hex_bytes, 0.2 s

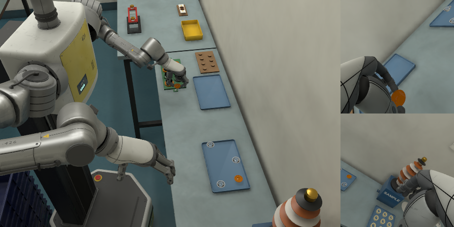R -84 679 466, 5 100 0, 100 -5 2, 104, tips 9 -10 133, 25 112 135, 7 113 135, -11 113 131. L 5 1040 1214, 5 100 -2, -98 5 18, 16, tips 16 -28 122, 18 -72 124, 7 -47 72, -11 -45 64. Base. Camera 1920, -2 71 70, 100 3 0

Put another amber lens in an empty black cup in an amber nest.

8058017FF80080080000080080080080080080080080080080080080062391D8237F37ED774FDA800800800800800800800800800800800800800800800
